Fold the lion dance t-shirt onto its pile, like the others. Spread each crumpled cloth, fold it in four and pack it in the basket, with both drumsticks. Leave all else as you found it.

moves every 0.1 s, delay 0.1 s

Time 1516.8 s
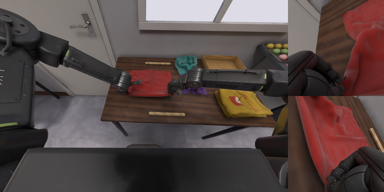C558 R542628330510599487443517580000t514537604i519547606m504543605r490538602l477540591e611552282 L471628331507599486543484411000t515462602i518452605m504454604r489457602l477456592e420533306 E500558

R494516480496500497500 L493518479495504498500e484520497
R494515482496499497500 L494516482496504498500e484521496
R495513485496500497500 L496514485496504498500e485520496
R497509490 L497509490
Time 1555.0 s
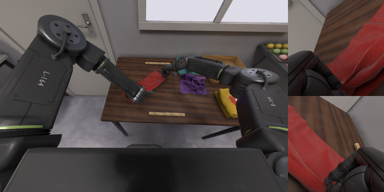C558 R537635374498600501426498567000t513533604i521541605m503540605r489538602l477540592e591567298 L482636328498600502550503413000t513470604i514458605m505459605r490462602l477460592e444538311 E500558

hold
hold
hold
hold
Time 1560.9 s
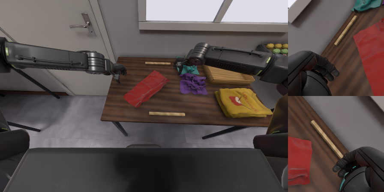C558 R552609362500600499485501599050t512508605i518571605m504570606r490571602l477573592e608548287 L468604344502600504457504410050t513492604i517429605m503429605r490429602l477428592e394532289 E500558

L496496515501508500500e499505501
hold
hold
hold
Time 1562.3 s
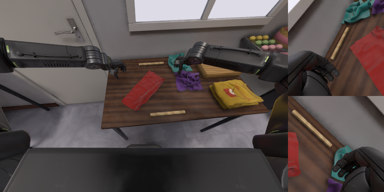C558 R552608363500600500491500600050t512508605i518571605m504570606r490571602l477573592e606548286 L466603349503600505450506414050t513492604i517429605m503429605r490429602l477428592e392534292 E500558

B508523466
B503510485
hold
hold
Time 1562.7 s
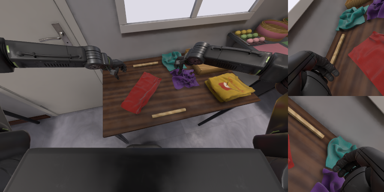C558 R553608363501600500491500600050t512508605i518571605m504570606r490571602l477573592e608548287 L467603348504600504450506414050t513492604i517429605m503429605r490429602l477428592e395534288 E500558

hold
hold
R498500500t500499500i500499500m500499500r500499500 L499500501t500498500m500501500l500501500
R494500501r500497500l500497500 L504500505500501500500t500497500i500501500r500503500l500502500
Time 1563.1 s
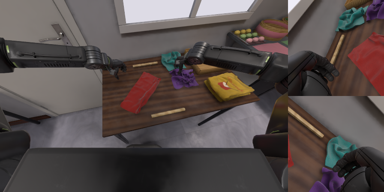C558 R552608363500600500491500600050t512508605i518571605m504570606r490571602l477573592e607548288 L467603349503600505450506414050t513492604i517429605m503429605r490429602l477428592e393534289 E500558

R489500502t501505499i500497500m500498499 L509500511500502500500t500491500i500504500m500502500l500502500
R483502504500501500500t500501500m500498500l500499500 L515502518500504500500t500498500i500501500m500501500
R479504506t500501500l500499500 L518504524500505500500t500493500i500504500m500503500
R475506507500502500500t500508500i500494500m500497500 L521506528500505500500t500503500i500501500m500502500
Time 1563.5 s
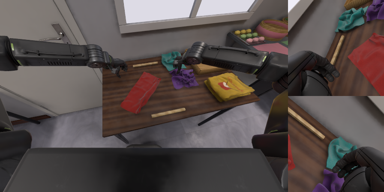C558 R550608364500600500491500600046t513510605i518569605m504569605r490569602l477570592e606548289 L468603351503600504449505414043t513487605i517431605m503431605r490432602l477430592e396534291 E500558

R473507507t500502500i500499500m500499500 L523508530500505500500m500501500
R471509507i500501500 L526510531500506500500
R471511508500502500500t500497500m500501500l500501500 L528512531501506501500e539507526
R470514508 L530515531500507501500
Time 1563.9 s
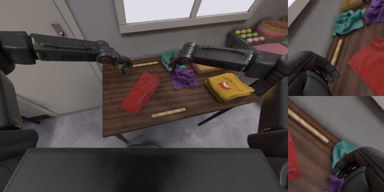C558 R542610366500600500493500600041t512513605i518566605m504567605r490568602l477569592e600550294 L476606360503600503443504418043t513489605i517433605m503432606r490432602l477430592e404535298 E500558

R470516507500502500500 L531517531500507501500
R470518507e471509518 L532519530500507500500
R470519507501502500500 L534521529500507500500
R471523507 L536523528500507501500
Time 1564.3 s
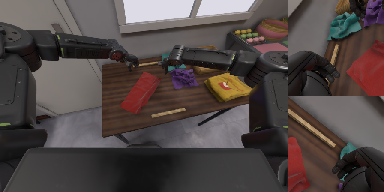C558 R533615369501600499495501600044t512511605i518568605m504567605r490568602l477570592e592553300 L485611369502600502437503422044t513489605i517433605m503432606r490432602l477430592e416539305 E500558

R472526506501502500500 L537527527500508501500
R477529505501502500500 L536530524500507501500
R482529503 L532533520500506501500
R489529501 L524534514500504501500
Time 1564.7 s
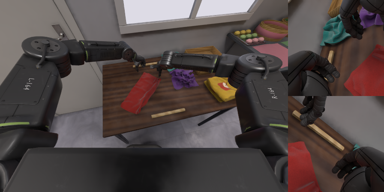C558 R524624371501600500497500600044t512511605i518568605m504567605r490568602l477570592e584558304 L495620378501600501431501427044t513489605i517433605m503432606r490432602l477430592e430550310 E500558

R494528499 L515534508500503501500
R498527499e491514502 L508534503
R499526499 L503533500
R499523499 L500531499
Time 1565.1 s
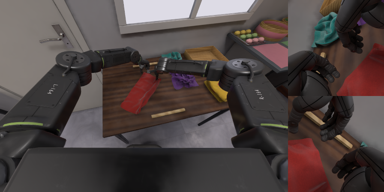C558 R522633372500600500498500600044t512511605i518568605m504567605r490568602l477570592e580563305 L502630382500600500429500430044t513489605i517433605m503432606r490432602l477430592e441561311 E500558

R500520499 L500527499
R500514499 L500519498
L500511498
hold
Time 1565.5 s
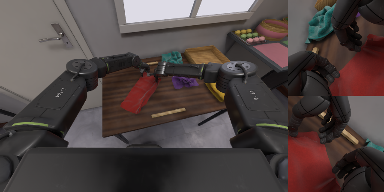C558 R522638372501600500498500600044t512511605i518568605m504567605r490568602l477570592e578565305 L502638382500600500428500430044t513489605i517433605m503432606r490432602l477430592e444567310 E500558

hold
hold
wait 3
L500498497
hold
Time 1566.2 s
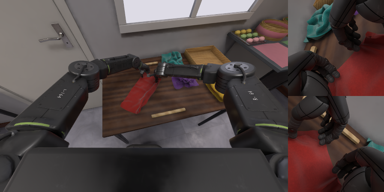C558 R522639372501600500498500600044t512511605i518568605m504567605r490568602l477570592e578566305 L502639382500600500428500430044t513489605i517433605m503432606r490432602l477430592e444568310 E500558

hold
hold
hold
R499500498 L499500498
R499502497 L499501497
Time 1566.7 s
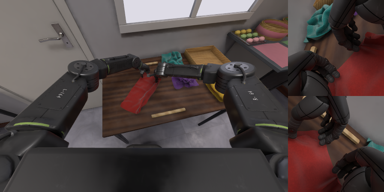C558 R522639372501600500498500600044t512511605i518568605m504567605r490568602l477570592e578566305 L502639382500600500428500430044t513489605i517433605m503432606r490432602l477430592e444568310 E500558

R499504496 L498503496
R499505495 L498504494
R499505495 L498505494e499500499
R499504495 L499504495
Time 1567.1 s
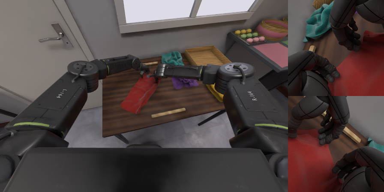C558 R521641371501600500498500600044t512511605i518568605m504567605r490568602l477570592e578567305 L502640381500600500428500430044t513489605i517433605m503432606r490432602l477430592e443568310 E500558

hold
hold
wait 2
R500500499 L500500498
R500501499 L500502498
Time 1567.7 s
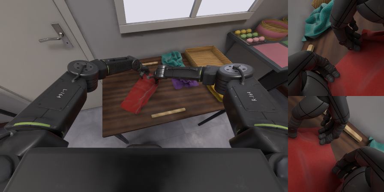C558 R521642370501600500498500600044t512511605i518568605m504567605r490568602l477570592e578567305 L502641381500600500428500430044t513489605i517433605m503432606r490432602l477430592e443568310 E500558

R500502499 L500503498
R499503499 L499504498
R499503499 L499504498
R500503499 L499504498
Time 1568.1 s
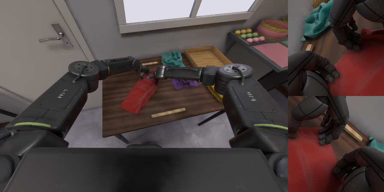C558 R521642370501600500498500600044t512511605i518568605m504567605r490568602l477570592e578568305 L502642381500600500428500430044t513489605i517433605m503432606r490432602l477430592e444569310 E500558

R500503499 L499505498
hold
L499505498500500500500i501499500
L499504498
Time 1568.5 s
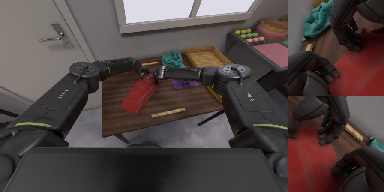C558 R521643371500600501498499600044t512511605i518568605m504568605r490568602l477570592e577568305 L502643381500600501428501430044t513489604i517433605m503432605r490432602l477430592e444570310 E500558

R500503499
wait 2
Rt500503500i500497500m500497500r500497500l500498500 Lt500497500i500503500m500503500r500503500l500503500
Rt500509500i500491500m500492500r500492500l500492500 L499503498t500492500i500508500m500508500r500509500l500508500
Rt500512500i500488500m500488500r500488500l500489500 Lt500488500i500512500m500512500r500512500l500512500
Rt500512500i500488500m500488500r500488500l500489500 Lt500488500i500512500m500512500r500511500l500512500
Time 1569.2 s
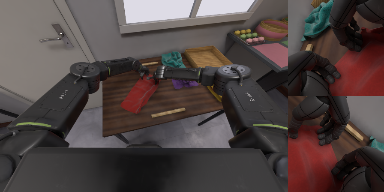C558 R521643371500600501498499600036t512514605i518563605m504563605r490563602l477565592e577568305 L502643381500600501428501430037t512487605i518437605m503437605r490438602l477436592e444570310 E500558

R501502500t501505499i500497500m500499500r500495500l500494500 Lt500489500i500505500m500505500r500506500l500505500
Rt502517496i499491498m500496499r500495500l500494500 Lt501496500i500505500m500504500r500503500l500503500
R501503500t503526490i499485495m500493497r500495500l500495500 Lt501495500
Rt503527489i499483495m500491497 Lt501494499i499505499r500505500l500506500
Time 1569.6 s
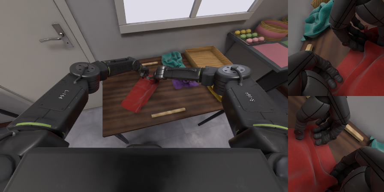C558 R521643371500600501497499600020t513524604i518557605m504556605r490555602l477556592e577568305 L502643381501600501428501430021t512478605i518444606m503445605r490446602l477444592e444570310 E500558

Rt502517492m500493498r500496500l500497500 Lt502482495i499510497m500505499r500506500l500506500
Rt502510496l500497500 L499503498t503475490i499514495m500507497r500506500l500506500
R500502498t501507497i499491497m500495499r500497500l500497500 L499502498t502483494i499510497m500506498
Rt501505499i499492498m500496499l500497500 Lt500494498i500504499m500503499l500502500
